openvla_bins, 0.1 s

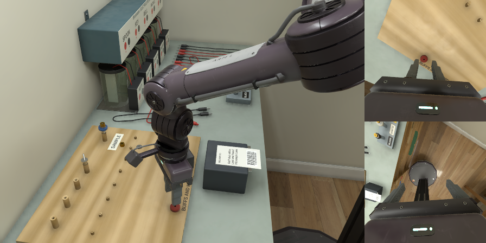R 481 -300 977, -1 82 58, 93 -20 30, 110. L -22 168 756, -1 82 58, -39 -54 75, 34. Base. Camera 635, 1 -82 -58

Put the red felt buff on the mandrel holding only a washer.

128 128 128 128 128 128 255 129 131 129 128 129 129 78 128 128 128
